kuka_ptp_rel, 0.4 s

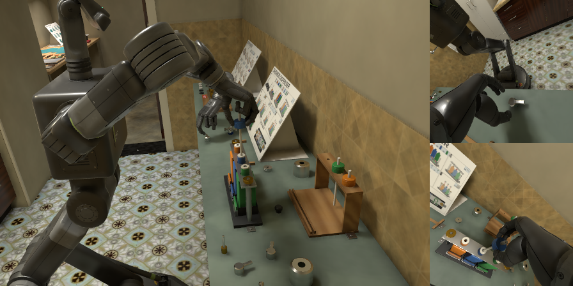R joints 132 27 -109 116 -97 73 -89, 439 -49 1093, 1 0 -100, 100 0 1, 26, tips 15 26 124, 24 67 125, 6 68 125, -10 43 56, -22 42 51. L joints 96 66 -111 83 121 -97 -132, 362 410 878, 0 0 -100, 82 57 0, 46, tips 15 -17 124, 24 -77 126, 6 -77 125, -10 -40 66, -21 -39 60. Torso joints 285. Base. Camera 315 -964 1470, 5 90 -43, 99 -8 -7

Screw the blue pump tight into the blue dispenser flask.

R: PTP_REL {A1 -0.64, A2 -0.25, A3 -0.38, A4 0.22, A5 -0.91, A6 -0.30, A7 0.72}
R: GRIP(11.2)
L: GRIP(46.4)
